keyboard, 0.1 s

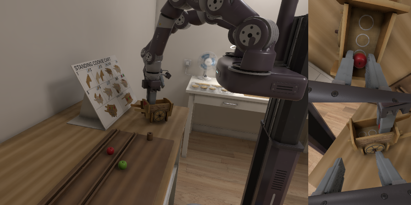R 33 294 1104, 28 65 -71, -93 0 -37, 60. L 7 346 965, 0 100 0, 36 0 -93, 26. Base. Camera 432, 2 33 94, 100 -7 0

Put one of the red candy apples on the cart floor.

L> f3 x3
